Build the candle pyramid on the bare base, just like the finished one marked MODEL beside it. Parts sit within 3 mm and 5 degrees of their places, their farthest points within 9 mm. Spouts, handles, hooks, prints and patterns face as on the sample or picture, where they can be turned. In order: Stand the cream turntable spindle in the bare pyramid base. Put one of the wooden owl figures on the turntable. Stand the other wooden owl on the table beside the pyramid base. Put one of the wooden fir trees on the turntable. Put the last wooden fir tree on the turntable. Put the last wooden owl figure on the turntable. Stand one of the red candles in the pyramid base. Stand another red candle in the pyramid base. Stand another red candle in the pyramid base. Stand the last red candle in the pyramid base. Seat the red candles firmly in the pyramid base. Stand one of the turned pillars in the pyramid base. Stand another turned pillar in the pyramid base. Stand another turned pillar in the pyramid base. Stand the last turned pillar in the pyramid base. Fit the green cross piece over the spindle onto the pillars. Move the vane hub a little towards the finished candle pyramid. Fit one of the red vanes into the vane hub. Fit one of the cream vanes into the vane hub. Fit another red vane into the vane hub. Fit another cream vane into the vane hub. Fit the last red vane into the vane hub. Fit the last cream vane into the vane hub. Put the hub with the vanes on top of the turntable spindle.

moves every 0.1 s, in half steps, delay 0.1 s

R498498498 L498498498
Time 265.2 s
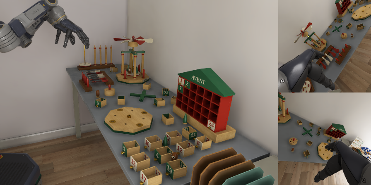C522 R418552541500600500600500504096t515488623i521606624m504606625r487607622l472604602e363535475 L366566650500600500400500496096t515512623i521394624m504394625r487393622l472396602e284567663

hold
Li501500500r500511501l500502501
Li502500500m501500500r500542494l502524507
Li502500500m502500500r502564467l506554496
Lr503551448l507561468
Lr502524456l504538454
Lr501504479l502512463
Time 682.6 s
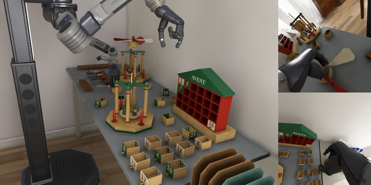C522 R530532457500600500600500493022t515521624i515573626m507543574r490540566l479539559e443527446 L456629610499600497483502598006t515464624i525443625m507443625r490457556l478459551e389554669

L498498504500510500500t501493498i499503499m500504499
Lt500501500i500499500m500499500
Lt500502500i501498500m500498500
Lt500503500i500497500m500497500
Lt500503500i500497500m500497500
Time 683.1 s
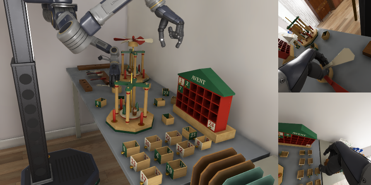C522 R530532457500600500600500493022t515521624i515573626m507543574r490540566l479539559e443527446 L456629610499600497490502599011t515466624i525441625m507441625r490457556l478459551e392553669

L498500500
Lt500501500i500498500r500501502l501502502
L498498500i499499500r500502506l500502505
L498482504498500502500r500501504
L497470508498500506500r500503504
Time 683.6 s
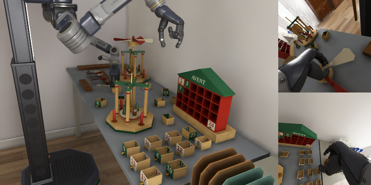C522 R530532457500600500600500493022t515521624i515573626m507543574r490540566l479539559e443527446 L456629610499600497490503599016t515469624i524438626m507438626r490459560l478461554e392553669

L497478514491502513500r500502504l501500502
L496490520485502519500
L498498520487502517500l501500502
L499500514491502513500r500500502l500500502
L498498506r500499502
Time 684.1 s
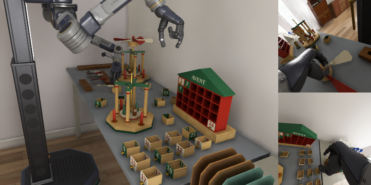C522 R531532457500600500600500493022t515521624i515573626m507543574r490540566l479539559e443527446 L456625614486598488490511599016t515469624i524438626m507438626r490461564l479461557e395553668

L496498502498500502500l500500502
hold
hold
L498504502500494500500
L498510502500490500500e492502501
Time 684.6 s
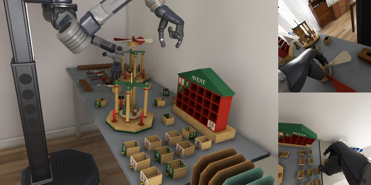C522 R530532457500600500600500493022t515521624i515573626m507543574r490540566l479539559e443527446 L456625614484598486490512599016t515469624i524438626m507438626r490460566l478461559e396553667

L494516502500492500500e492504499
L494518502e496508496
L492520501m499499500e500510494
L490524505e498508496
L491524507502500500500m500497503
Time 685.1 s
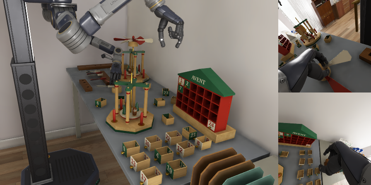C522 R530532456500600500600500493022t515521624i515573626m507543574r490540566l479539559e443527446 L455628614485598484485513598015t515469624i524438626m506440623r490460566l478461560e394555667

Lm500496504
Lm500496505
Lm500495505
L494518506m500495506
L498504506
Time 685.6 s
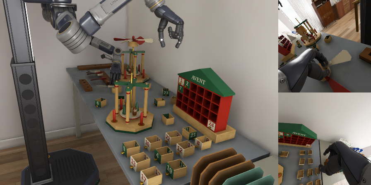C522 R530532456500600500600500493022t515521624i515573626m507543574r490540566l479539559e443527447 L455628614486598484485514598015t515469624i524438626m506439622r490460566l478461560e393555667

L500488504m500494506
L500478502m500494505
L500472500m500497502
L498480500m500502498
Lm500504497
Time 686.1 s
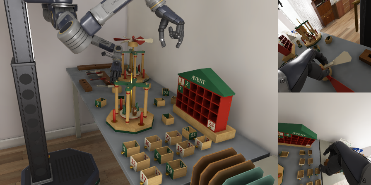C522 R531532457500600500600500493022t515521624i515573626m507543574r490540566l479539559e443527447 L456623615485598485485512598018t515469624i524438626m506433629r490460566l479461560e393553668

Lm500503497
hold
hold
hold
hold
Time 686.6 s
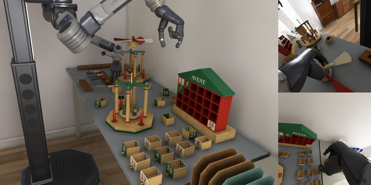C522 R530532457500600500600500493022t515521624i515573626m507543574r490540566l479539559e443527446 L456623614485598485485512598016t515469624i524438626m506437625r490460566l478461560e393553668

hold
L498500500
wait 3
L472498502500498498500e477496512
L442498504502496496500
L417500512504494496500
L402500521504492494500e396494526
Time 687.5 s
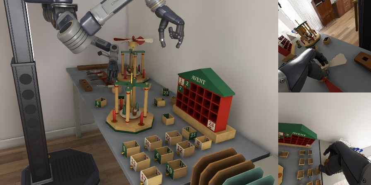C522 R531532457500600500600500493022t515521624i515573626m507543574r490540566l479539559e443527446 L448623615487598486483511598016t515469624i524438626m506437625r490460566l478461560e387552671

L405498539507490492500e386486521
L417498560509488493500e389480513
L436500579509486491500e399476506
L455502591509486491500e416478500
L478502597511486493500e444484496
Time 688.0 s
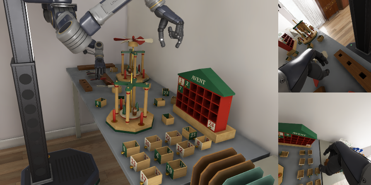C522 R530532457500600500600500493022t515521624i515573626m507543574r490540566l479539559e443527446 L426623630496600493472506596016t515469624i524438626m506437625r490460566l479461560e357548676

L500504598511488493500e474490498
L525506594508490495500e508496505
L540506581506492496500e530502506
L540506559504494496500e536502507
L529504538
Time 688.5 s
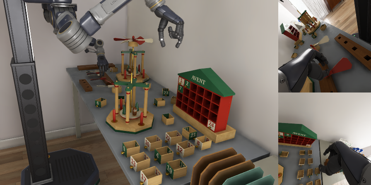C522 R530532457500600500600500493022t515521624i515573626m507543574r490540566l479539559e443527447 L431624655502600500463501593016t515469624i524438626m506437625r490460566l479461560e352546676

L515500519
L504500506502500498500
hold
hold
L498514500
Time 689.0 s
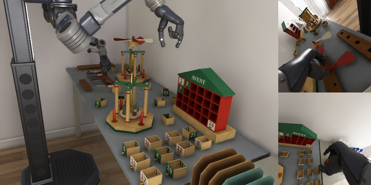C522 R530532457500600500600500493022t515521624i515573626m507543574r490540566l479539559e443527446 L435625659503600501462500593016t515469624i524438626m506437625r490460566l479461560e356547676

L498530500
L498532500
L498526500t500496500i500505500m500504500
L498516500m500505500
Lt500496500i500506500m500505500
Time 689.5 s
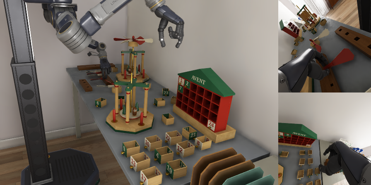C522 R530532457500600500600500493022t515521624i515573626m507543574r490540566l479539559e443527446 L435632659503600501462500593013t515467624i524440626m506439625r490460566l479461560e357550675

L498502500t500496500i500504500m500505500
Lt500497499i499502499m500502499
Lt501491497i499504498m500503498r500500498l500500498
Lt502486495i498507497m500505497r500500497l501500497
Lm500506497
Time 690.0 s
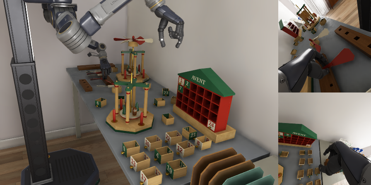C522 R530532457500600500600500493022t515521624i515573626m507543574r490540566l479539559e443527446 L435632659503600501462500593008t515465624i524442626m506442625r490460565l478461559e357551674

Lt501486495i499508497m500507497r500500497l501499497
Lt501487496r500500497
Lm499507497l500500498
L498496500r500500497l500500498
L496480500
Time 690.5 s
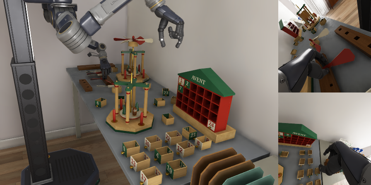C522 R530532457500600500600500493022t515521624i515573626m507543574r490540566l479539559e443527446 L435632659503600501462500593007t515465624i524443625m506442625r490460561l479460555e357551674

L496466500r500499497l500499498e493478510
L498462500e497474512
L498466500
L498480500r500499498l500499498
hold
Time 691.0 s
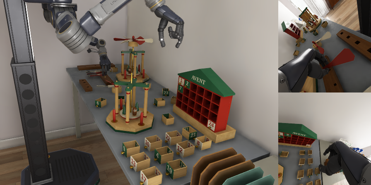C522 R530532457500600500600500493022t515521624i515573626m507543574r490540566l479539559e443527446 L434624659503600501462500593007t515465624i524443625m506442625r490459558l478459552e355546676

hold
L499488490500490498500t502486495r499499499
L499474482500480498500
L498464474500474496500
L496458468500468496500
